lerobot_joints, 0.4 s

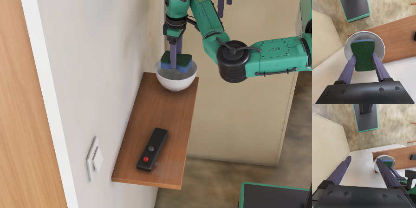R joints 116 47 -93 104 -69 101 -105, 361 -106 1204, 0 0 -100, 27 96 0, 80. L joints 77 15 -73 85 76 -102 57, 505 11 1061, 0 0 -100, 18 98 0, 47. Torso joints 864. Camera 331 1321 2027, 14 -74 -66, -99 -17 -2
{"right_j1.pos": 116.2, "right_j2.pos": 46.6, "right_j3.pos": -93.1, "right_j4.pos": 104.4, "right_j5.pos": -68.6, "right_j6.pos": 100.8, "right_j7.pos": -105.2, "right_grip.pos": 100, "left_j1.pos": 76.8, "left_j2.pos": 14.7, "left_j3.pos": -72.9, "left_j4.pos": 85.0, "left_j5.pos": 75.6, "left_j6.pos": -102.0, "left_j7.pos": 56.5, "left_grip.pos": 59, "t1.pos": 864.4}

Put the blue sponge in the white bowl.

{"right_j1.pos": 116.2, "right_j2.pos": 46.6, "right_j3.pos": -93.1, "right_j4.pos": 104.5, "right_j5.pos": -68.6, "right_j6.pos": 100.8, "right_j7.pos": -105.2, "right_grip.pos": 100, "left_j1.pos": 72.7, "left_j2.pos": 15.2, "left_j3.pos": -75.4, "left_j4.pos": 84.6, "left_j5.pos": 72.1, "left_j6.pos": -97.8, "left_j7.pos": 55.7, "left_grip.pos": 57, "t1.pos": 864.4}
